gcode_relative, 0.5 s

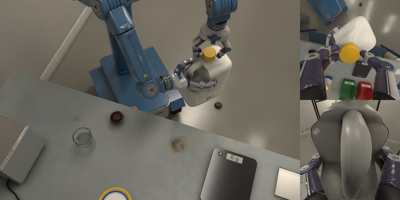R 618 114 1068, 0 98 -19, 100 1 6, 112, tips 0 -66 144, 12 63 146, -12 61 146. L 622 121 1180, -3 0 -100, 57 82 -2, 52, tips 0 34 145, 12 -34 146, -12 -36 147. Camera 1166 -308 2036, -47 17 -87, 41 91 -5

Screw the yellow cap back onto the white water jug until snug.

T1 G91 G1 X0.0 Y0.0 Z0.0 A0.0 B0.0 C0.0 S96.9
T2 G91 G1 X0.0 Y0.0 Z0.0 A0.0 B0.0 C0.0 S70.4
T2 M100 (thumb) 0.0 -0.8 0.3
T2 M100 (index) 0.0 2.1 0.3
T2 M100 (middle) 0.0 3.7 0.2
